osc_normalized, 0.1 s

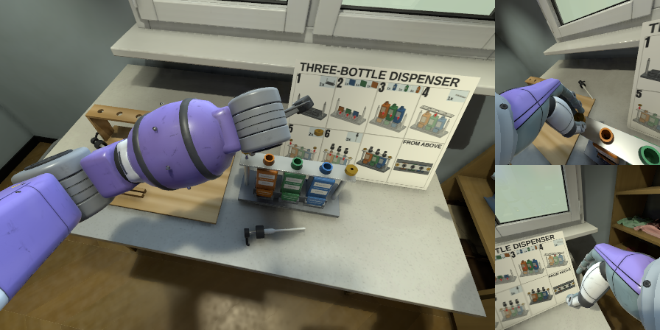R 408 -449 243, 45 45 -78, 71 -70 0, 31, tips 15 15 124, 15 78 125, 6 43 74, -10 40 66. L 481 23 180, 14 -17 -98, -76 -64 0, 16, tips 15 -29 124, 24 -59 125, 7 -62 126, -10 -42 56. Base. Head 3 54. Camera 147 4 573, 58 3 -81, 5 -100 0

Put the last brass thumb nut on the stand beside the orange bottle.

[0.000, 0.000, 0.000, 0.000, 0.000, 0.000, 0.37, 0.000, 0.000, 0.000, 0.000, 0.000, 0.000, 0.000, 0.000, 0.000, 0.000, 0.000, 0.000, 0.001, 0.001, -0.030, 0.000, 0.000, 0.000, 0.97, 0.000, 0.000, 0.000, 0.000, 0.000, 0.000, 0.000, 0.000, 0.000, 0.000, 0.000, 0.000, 0.000, 0.000, 0.000, 0.000, 0.000]
